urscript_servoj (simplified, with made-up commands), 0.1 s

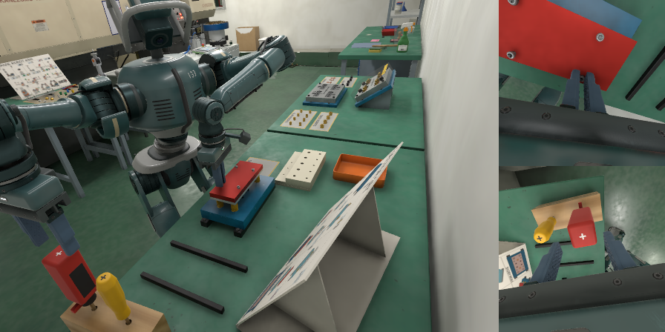R joints 121 59 -110 72 -77 102 -107, 493 -444 252, 0 1 -100, -88 -48 0, 62. L joints 109 4 -107 96 -72 74 117, 383 -55 119, 0 1 -100, 51 -86 -1, 8. Torso joints 354. Base. Camera 963 -400 565, -67 53 -52, 65 75 -9
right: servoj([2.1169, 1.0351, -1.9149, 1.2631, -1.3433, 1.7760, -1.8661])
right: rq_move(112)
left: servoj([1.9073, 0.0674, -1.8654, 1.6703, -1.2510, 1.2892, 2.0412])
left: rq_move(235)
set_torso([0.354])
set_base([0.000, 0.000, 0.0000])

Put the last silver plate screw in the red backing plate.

left: servoj([1.9080, 0.0674, -1.8645, 1.6699, -1.2508, 1.2896, 2.0408])
left: rq_move(241)
set_base([0.000, 0.000, 0.0003])
